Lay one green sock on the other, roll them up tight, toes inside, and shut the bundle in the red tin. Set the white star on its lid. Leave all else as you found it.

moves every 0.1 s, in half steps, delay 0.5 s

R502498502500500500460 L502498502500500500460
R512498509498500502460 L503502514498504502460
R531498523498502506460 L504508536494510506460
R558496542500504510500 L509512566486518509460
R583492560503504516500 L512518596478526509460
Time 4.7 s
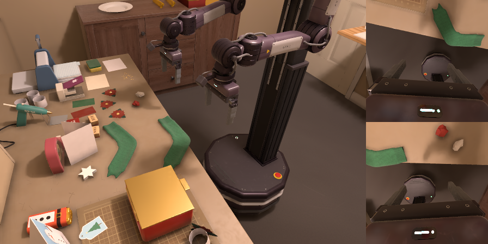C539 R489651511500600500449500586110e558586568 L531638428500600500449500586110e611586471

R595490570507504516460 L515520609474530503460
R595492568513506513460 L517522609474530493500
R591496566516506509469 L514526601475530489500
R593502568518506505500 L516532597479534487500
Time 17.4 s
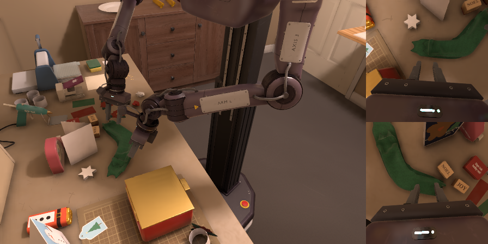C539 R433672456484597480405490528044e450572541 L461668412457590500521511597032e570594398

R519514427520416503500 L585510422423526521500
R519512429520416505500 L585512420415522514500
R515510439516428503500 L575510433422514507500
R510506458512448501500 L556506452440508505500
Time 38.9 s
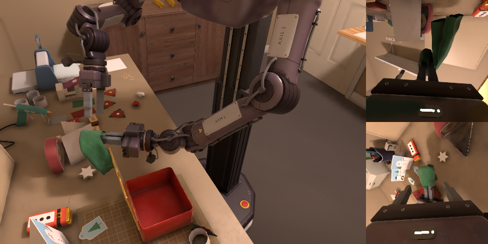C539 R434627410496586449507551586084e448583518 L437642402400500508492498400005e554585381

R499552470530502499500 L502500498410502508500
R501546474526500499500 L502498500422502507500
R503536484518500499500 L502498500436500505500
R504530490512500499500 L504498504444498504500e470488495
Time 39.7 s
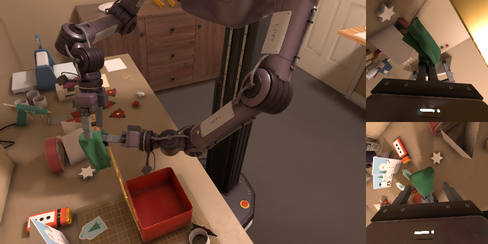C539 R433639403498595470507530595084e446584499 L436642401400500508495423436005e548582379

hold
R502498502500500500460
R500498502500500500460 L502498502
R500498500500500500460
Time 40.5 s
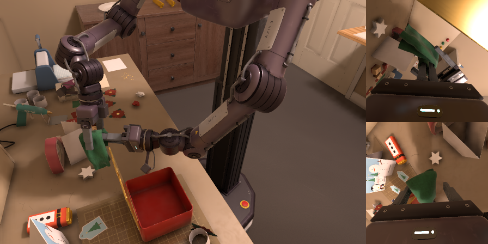C539 R433646401498597475508525597084e446584493 L437642402400501508496410456005e543580378

R502498502500500500490
R504500504500500500490
R506502504502500500493
R506500502502500500490
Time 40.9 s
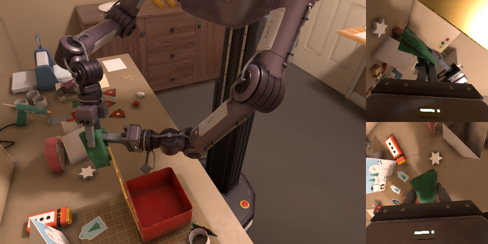C539 R433646401498597475508525597041e446584493 L437642402400501508496410456005e543580378

R504500502500498500490
R504500502500498500490
hold
hold
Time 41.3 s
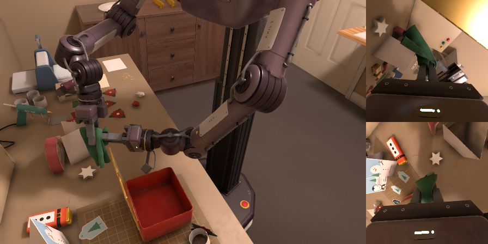C539 R433646401498597474508526596025e446584494 L437642402400501508496411456005e543580378

hold
R506500504502500500491
R506500504502500500491
R506502504502500500493
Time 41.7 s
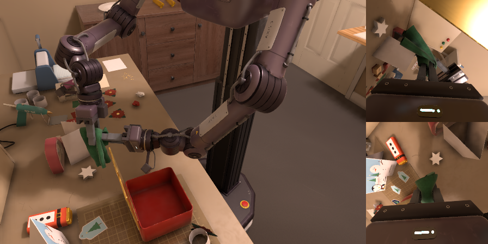C539 R433646401498597475507526596025e446584493 L437642402400501508496410456005e543580378

R506502504502500498493
R506502504502500498493
R506500504502498500493
R506500504502498500494
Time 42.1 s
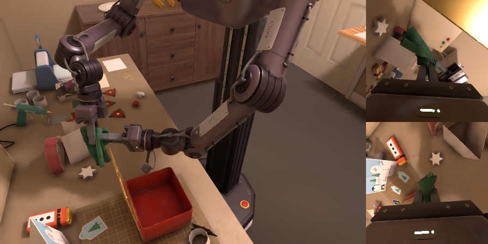C539 R433645401497597475508526596014e446584493 L437642402400501508495411455005e543580378

hold
hold
hold
hold
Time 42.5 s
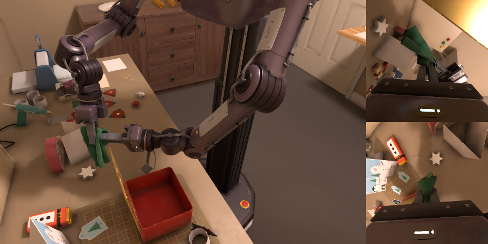C539 R433645400498597474508526596012e446584493 L437642402400501508495411455006e543580378

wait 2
L498496496496498502510
L498496496496498502507
hold
L498496496498500500500
R506500504500500500494
R506500504500500500494
R506500504502500500494 L500498498
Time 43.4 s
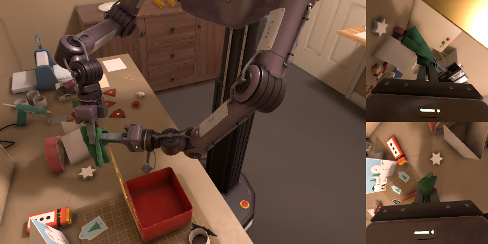C539 R433645400498597474507526596012e446584493 L437642402400500508496410456006e543580378

L510496496
L524496495e502494492
L542498494e503490486
L556498492502498500500e511488477
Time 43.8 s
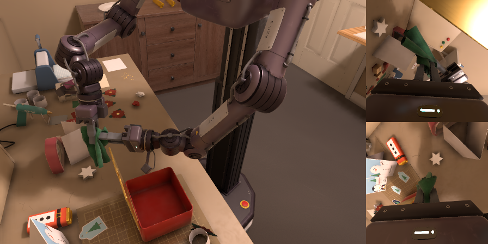C539 R433645401497597474508526596011e446584493 L437642402400500509496410456013e543580378

R502500502500500500500 L560498489506498498500e521486473
L555494484516496493500
L545492470531492487500
L534490456543488482500
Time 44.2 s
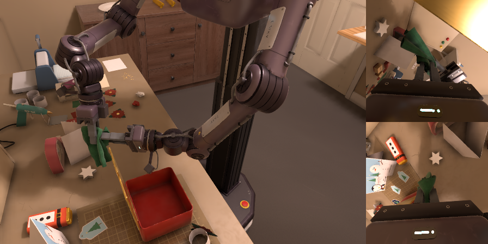C539 R433646401498597475508525596010e446584493 L440642402400500509496410456013e544579377

L528490451551486478500
L528488449555484478531
L528488449555480480500
R506496500498498500500 L528488451553476482500e559464469
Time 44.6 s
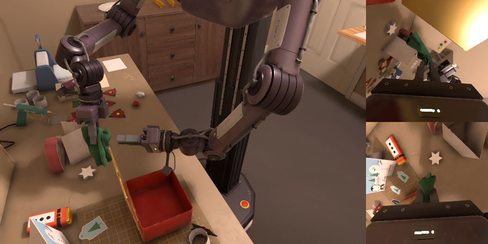C539 R433646401498597475508525597010e446584493 L453641398400504506493415448013e549576370

R520492491492488502500 L526488451553476482500e559464475
R539488482488476505500 L526488451553474482500e549460478
R567484467484468507500 L526488451551472484500
R590486456482464509500 L528488451551470486500
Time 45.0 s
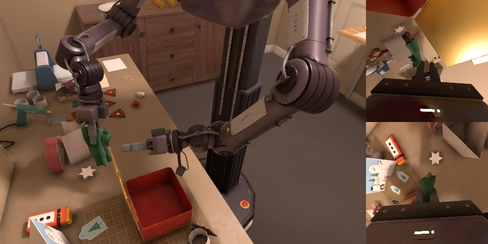C539 R433646401498597475508525597010e446584493 L459639387402520499490444418013e558567360

R604490451486466507500 L528488451551468486500
R608494451492472506500e516508463 L528488453549466486500
R608496451494476506500e518504453 L528488453549464486500
R600496456496476506500 L528488451550462488500
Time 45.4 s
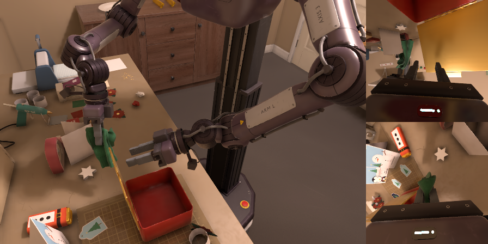C539 R440644397499595469495531595010e446585495 L464637375407536491503482402044e571558354

R577496469496482504500 L528488453548458488500
R549498482496488502500 L526488455548458488500
R522498493 L526486457546458490500
R504498500 L524488459540458490500
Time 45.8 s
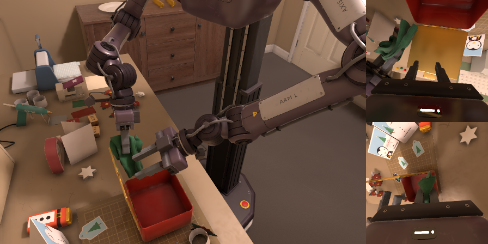C539 R462643386502592461471538588010e450587491 L471634364415550485528519406044e581550351

R500498504500498500500 L519490469530466493500
L513494481520478495500
R500498502 L508496492510490498500
hold
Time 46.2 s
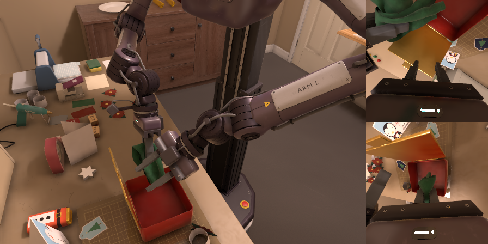C539 R477642379504592460460538583010e454588484 L477632353425564481557546432044e588543351

hold
hold
hold
hold
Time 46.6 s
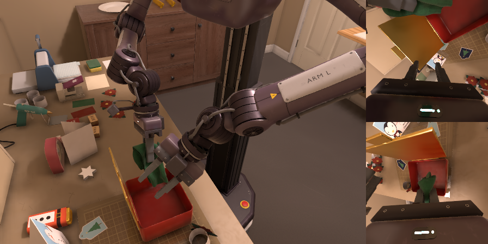C539 R477642379504592460460538583010e454588483 L480630346433571479572555457044e592540351

R498498504 L496500504
L496500506
hold
hold
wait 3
